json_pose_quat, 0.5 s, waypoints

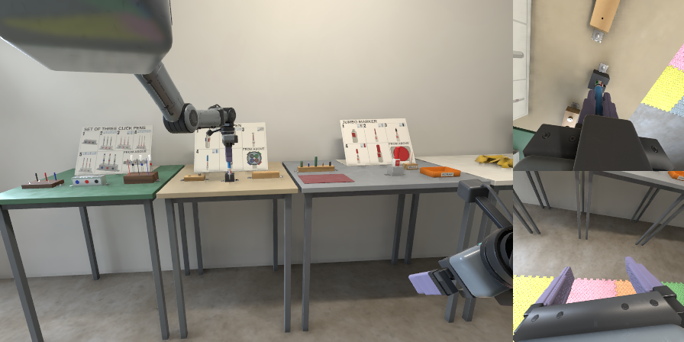R 444 -307 83, 42 64 -65, 91 -29 30, 94. L 463 655 111, 0 1 -100, -27 -96 -1, 15. Base. Camera 12 -477 340, 46 86 -24, 88 -47 -2
{"right": {"position": [0.444, -0.307, 0.083], "rotation": [0.121, -0.697, -0.581, -0.403], "gripper": 0.094}, "left": {"position": [0.463, 0.655, 0.111], "rotation": [0.004, -0.991, 0.136, 0.001], "gripper": 0.015}, "base": [0.000, 0.000, 0.000]}

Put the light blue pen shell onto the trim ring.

{"left": {"position": [0.463, 0.655, 0.109], "rotation": [0.004, -0.972, 0.234, 0.001], "gripper": 0.009}}
